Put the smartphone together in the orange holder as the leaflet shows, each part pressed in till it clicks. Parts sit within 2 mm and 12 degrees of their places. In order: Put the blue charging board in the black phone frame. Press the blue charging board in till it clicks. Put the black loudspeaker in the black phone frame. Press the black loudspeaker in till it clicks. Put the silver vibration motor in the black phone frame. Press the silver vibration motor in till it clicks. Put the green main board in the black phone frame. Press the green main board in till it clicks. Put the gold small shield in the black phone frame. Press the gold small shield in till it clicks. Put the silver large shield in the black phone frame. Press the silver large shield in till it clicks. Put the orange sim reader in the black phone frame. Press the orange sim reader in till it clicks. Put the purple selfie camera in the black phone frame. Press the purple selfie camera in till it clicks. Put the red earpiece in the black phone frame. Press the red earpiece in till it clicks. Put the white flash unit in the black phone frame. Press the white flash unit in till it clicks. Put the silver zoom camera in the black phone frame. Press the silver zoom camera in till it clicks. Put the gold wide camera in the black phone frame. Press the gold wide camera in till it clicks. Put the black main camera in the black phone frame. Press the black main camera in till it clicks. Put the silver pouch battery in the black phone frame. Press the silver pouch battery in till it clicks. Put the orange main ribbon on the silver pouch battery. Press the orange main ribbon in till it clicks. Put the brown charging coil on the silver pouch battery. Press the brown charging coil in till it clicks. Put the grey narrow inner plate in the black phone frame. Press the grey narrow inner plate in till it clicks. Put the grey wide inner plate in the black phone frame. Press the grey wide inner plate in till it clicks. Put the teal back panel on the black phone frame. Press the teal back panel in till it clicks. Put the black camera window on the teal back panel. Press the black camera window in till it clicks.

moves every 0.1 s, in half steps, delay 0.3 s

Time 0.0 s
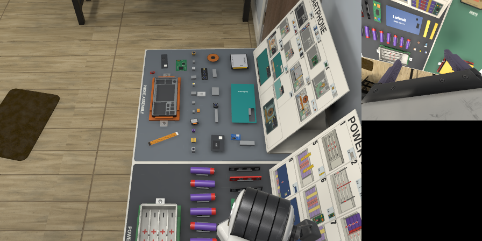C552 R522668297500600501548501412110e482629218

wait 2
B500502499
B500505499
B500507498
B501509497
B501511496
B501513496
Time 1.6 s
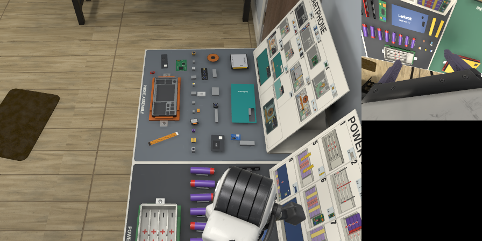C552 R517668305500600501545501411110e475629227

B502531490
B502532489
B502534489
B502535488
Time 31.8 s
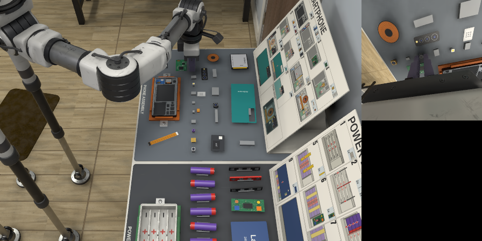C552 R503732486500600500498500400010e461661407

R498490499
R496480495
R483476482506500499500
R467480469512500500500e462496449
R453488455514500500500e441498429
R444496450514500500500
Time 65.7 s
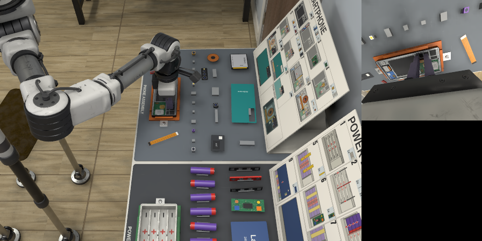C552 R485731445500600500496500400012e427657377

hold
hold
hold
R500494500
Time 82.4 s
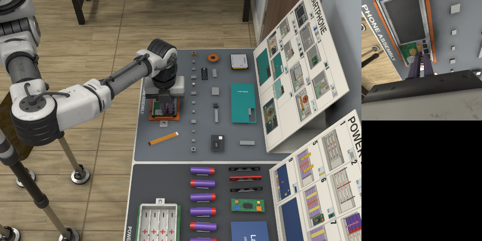C552 R484730438500600500600500498010e421656374

R495508497
R500510500
R500512500
R500516500
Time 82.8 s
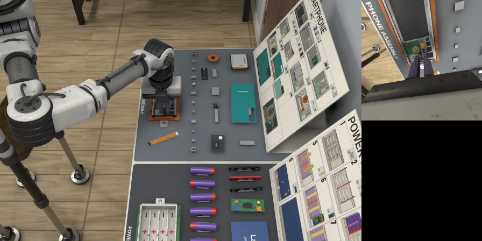C552 R481730438500600500600500498010e419656373

R500520500
hold
hold
R500500500
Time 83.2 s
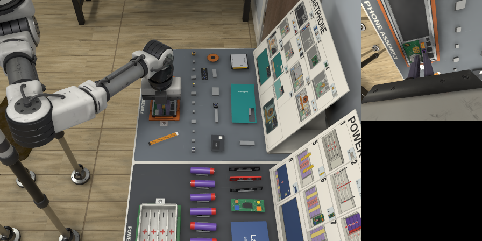C552 R481731438501600500600499498010e419657373

R501484503501502503505
R510478511
R520482525e530486512
R539492547e560490529
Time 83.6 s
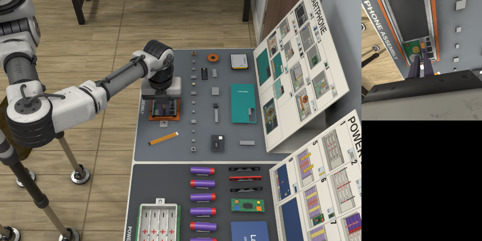C552 R481730438500600500600500498010e419657373

R554498568500502500500
R566500583
R570498588500502500500
R562500581500502500500e583504563
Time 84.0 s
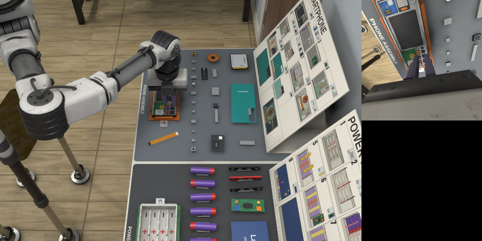C552 R487727445500600500600500497015e426655376

R552502567
R534506543499502497500
R518510524
R507508507
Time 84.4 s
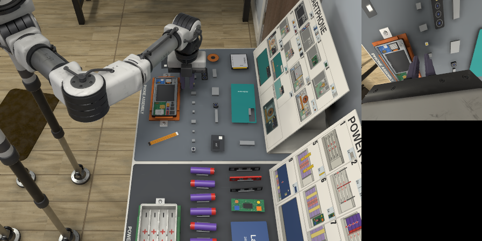C552 R501727462499600500600501495015e445657389

R502504501
hold
R500500500
hold
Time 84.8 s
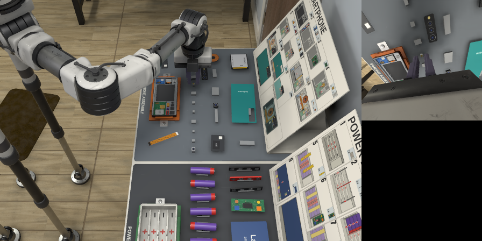C552 R504729467500600500600500495015e451658395

hold
R500504500
R500510500
R500512500
R500510500
R500508500
hold
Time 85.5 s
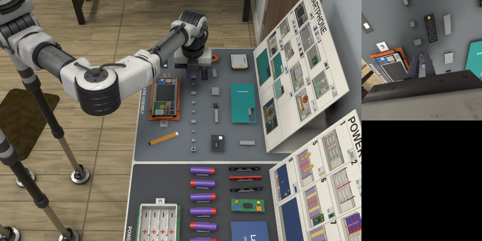C552 R504730467500600500600500495015e451658395

hold
R500500500500500500492
hold
hold
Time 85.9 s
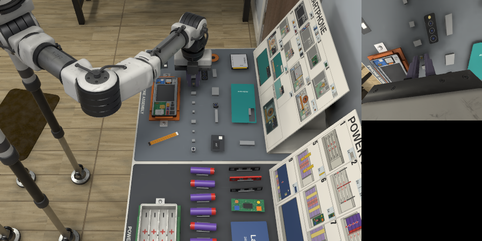C552 R504731467500600500600500495015e451659395

hold
hold
R500500500500500500497
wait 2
R498490499500502500506
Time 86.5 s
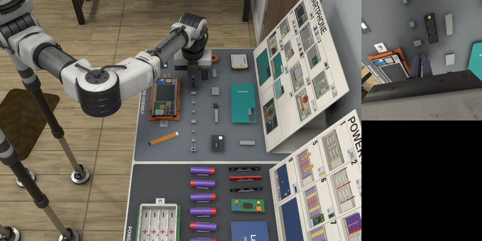C552 R504731467500600500600500495006e451659395

R496478495500508500500
R490478486500528500500e488480490
R482484479500548500500
R476492475502562501500
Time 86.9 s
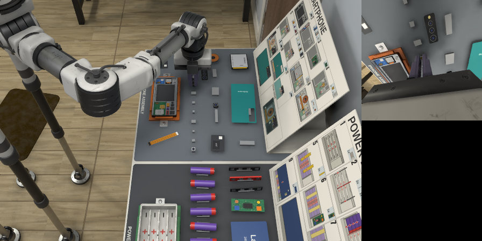C552 R504729466500600500600500492006e450658394

R473498471502568501500
R470500469500572500500e470492476
R470500469500572500500e469486478
R470500469500572500500e467488477
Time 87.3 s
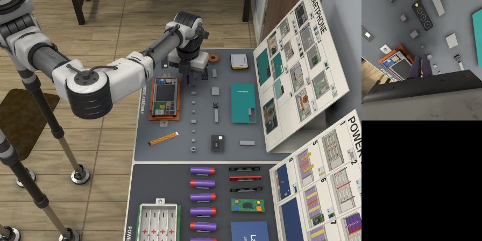C552 R500727462500600500591500458006e447656391

R472500470500574500500e466492476
R472500470500574500500e466490478
R472500470499572502500
R475500472499564502500
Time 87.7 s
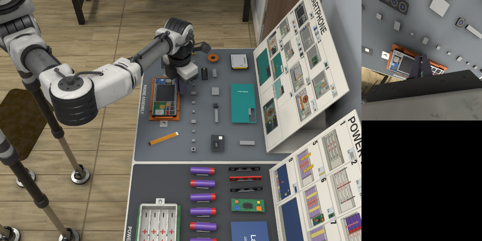C552 R494727455500600500557500418006e440655385

R479502477500552500500
R486506484500536500500
R492508490500520500500
R497506498500508500500
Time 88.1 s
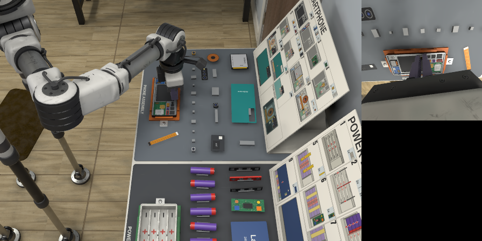C552 R488727449500600500507500400006e431653380

hold
R500500500
R500500500500500500500
hold
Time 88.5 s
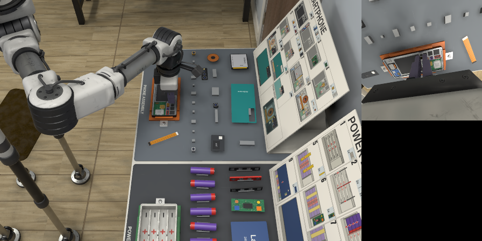C552 R487728448500600500498500400006e430654379

hold
R500506500
R498510499
R498512499
R500508500
hold
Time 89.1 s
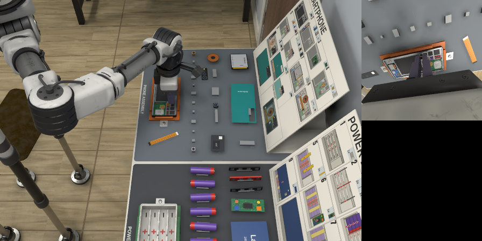C552 R487729448500600500498500400006e430654379

R500502500500500500510
R500502500500500500503
hold
hold
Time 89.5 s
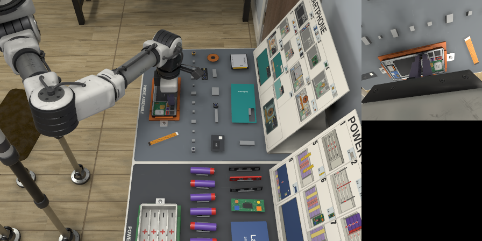C552 R487730448500600500498500400006e430655379

hold
hold
hold
hold
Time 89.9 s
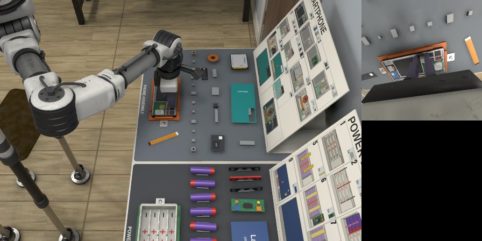C552 R487731448500600500498500400009e430655379

R500494500
R500490500e501486503
R500492507
R499498516
R500504514
R501506506
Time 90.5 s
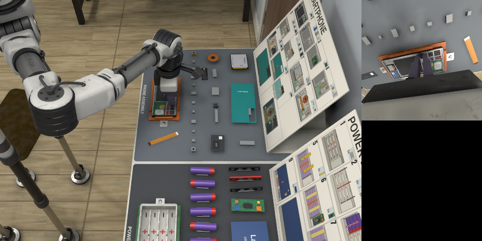C552 R487730448500600500498500400008e430654379

R500510500
R500512500
R500516500
R498520499
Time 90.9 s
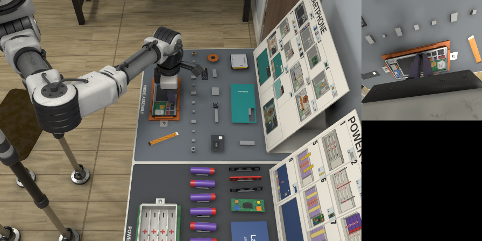C552 R487730450500600500498500400008e432654380

R498518499
hold
hold
R498500499
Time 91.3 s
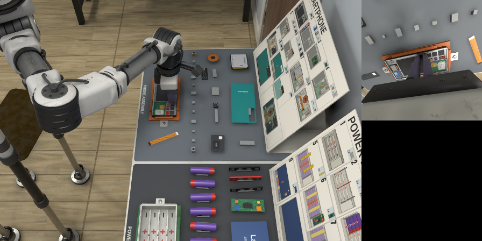C552 R487730450501600500498500400008e432654380

R499486497502500501510
R504480486
R510482470
R518492443e474492488
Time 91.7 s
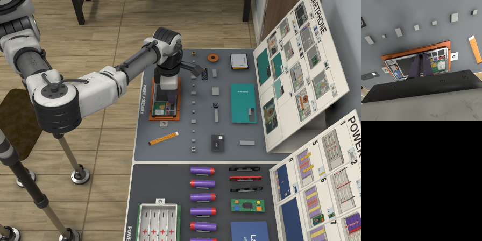C552 R487730450500600500498500400008e432654380

R527498417e463496481
R532500402e459502478
R535500394e463502483
R537500391
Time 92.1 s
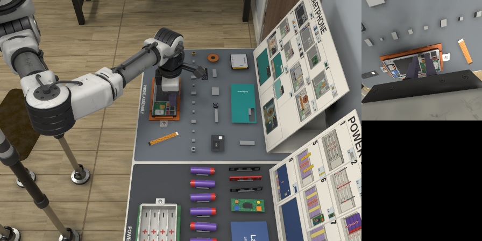C552 R490727441500600500498500400018e426653377

R536500392
R531500404
R526502419e495504497
R518506447e498498499
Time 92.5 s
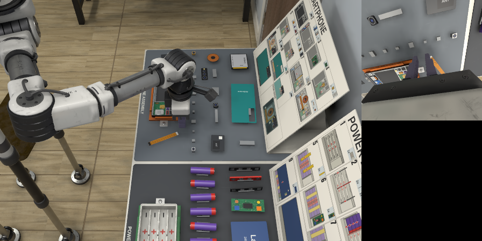C552 R496727422500600501498501400018e420654374

R510510470
R503508488
hold
R500500500
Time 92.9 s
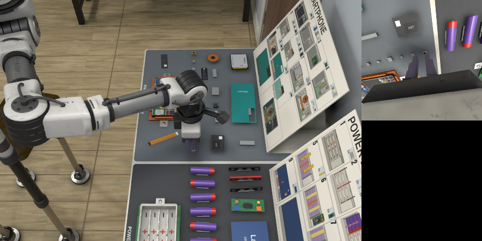C552 R502728404500600501498501400018e418656373

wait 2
R500506500
R502510501499502502500
R502512501
R500510500
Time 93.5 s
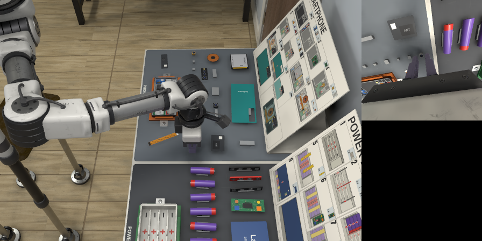C552 R502729403500600500498500400018e418656373

R500508500
R500504500
hold
R500500500500500500490
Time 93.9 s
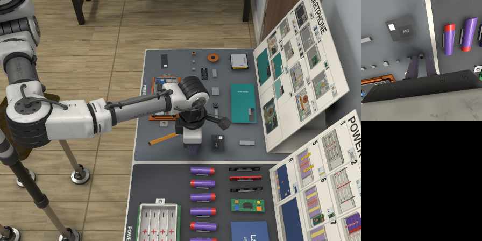C552 R503731403500600500497500400018e419657373

hold
hold
hold
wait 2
R500502500500500500497
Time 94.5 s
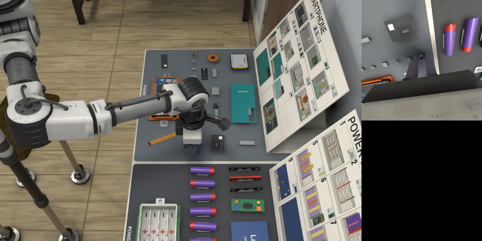C552 R503731403500600500497500400018e419657373

hold
R500500500
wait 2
R498486503
R495476511
R485478538
R475488567e505488503
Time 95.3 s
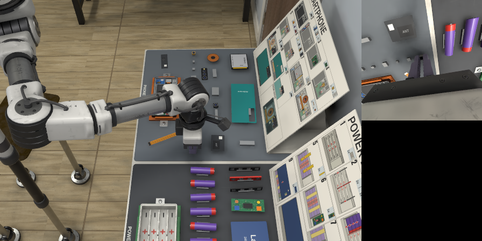C552 R503731403500600500497500400009e419657373

R468494591e507484504
R463498602e516488508
R461500605e522494510
R462500604e527496510
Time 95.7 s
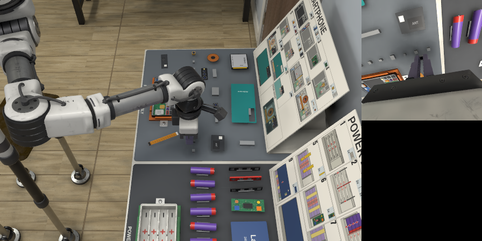C552 R499727413500600500497500400009e419654374

R465500594e532494516
R472502577500498500500
R481506552
R489508528
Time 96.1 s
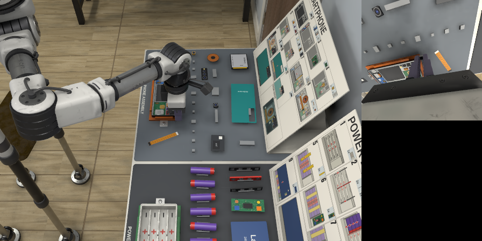C552 R490727435500600500497500400009e425652376

R495508511
hold
hold
hold
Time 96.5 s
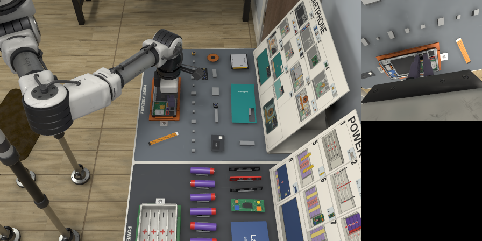C552 R487728445500600499498499400009e428653378

hold
R500504500
R502508501
R502508501501502498500
R500506500
R498504499
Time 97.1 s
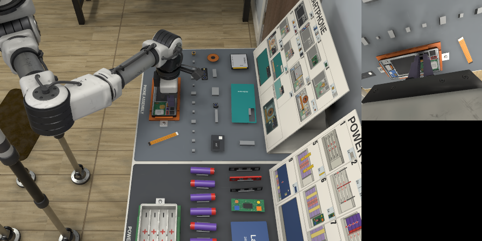C552 R487729445500600500498500400009e428653378

R500502500500500500503
R500502500
hold
hold
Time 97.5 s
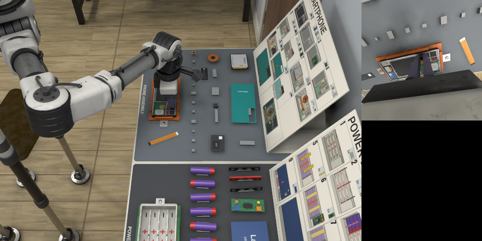C552 R487730445501600500497500400009e428654378

hold
hold
R500496500
R499492502
R501492510
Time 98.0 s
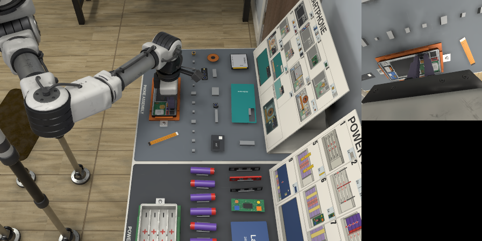C552 R487730445501600500497500400012e428654378

R500498519
R500504514
R498508506
R500510500
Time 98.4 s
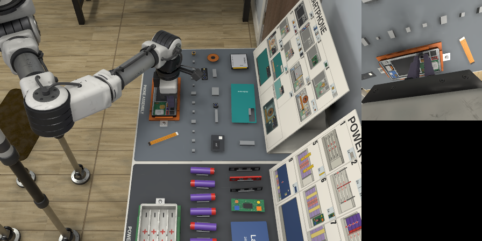C552 R487729446501600500497500400012e429654378

R500512500
R500516500
R500520500
hold
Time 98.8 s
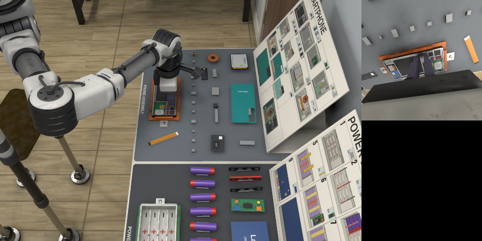C552 R487730448501600500497500400012e430655379

R500518500501500503500
hold
hold
R500502500e497494498
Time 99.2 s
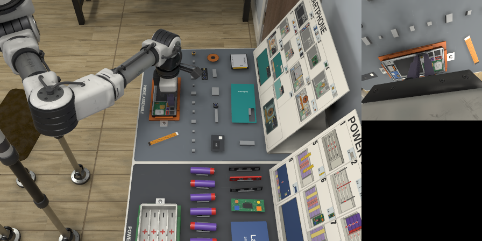C552 R487730448501600499497499400012e431655379

R502488501502500501508
R504482512
R509482527
R517490554
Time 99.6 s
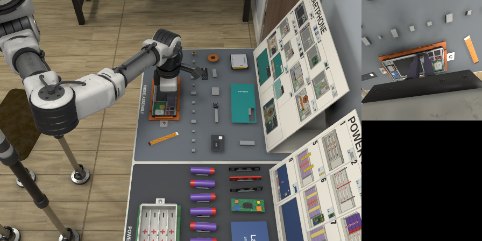C552 R487730448500600499497499400012e431654379

R526498578e568500546
R531500596e581504562
R534500603e581504569
R534500605e577506573
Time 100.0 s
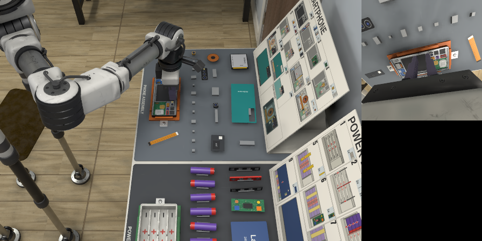C552 R489727454500600500497500400020e435653382

R534500605e572506580
R534500605501498498500e568508587
R534500603e561508590
R530500593e549508579
